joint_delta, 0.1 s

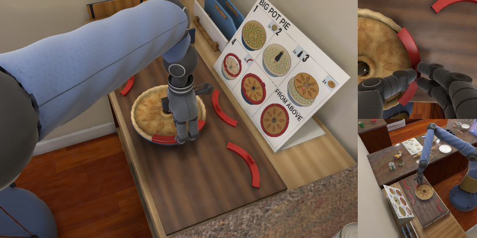R joints -7 114 -7 111 -67 15 -122, 548 -704 107, 2 -2 -100, -56 -83 1, 0, tips 0 -13 176, 15 9 178, -15 9 177. Torso joints 623. Base. Camera 113 -999 819, 51 36 -78, 58 -81 0

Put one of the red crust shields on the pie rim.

R497497499499503497499500t500506497i500495498m500495498 B500500500
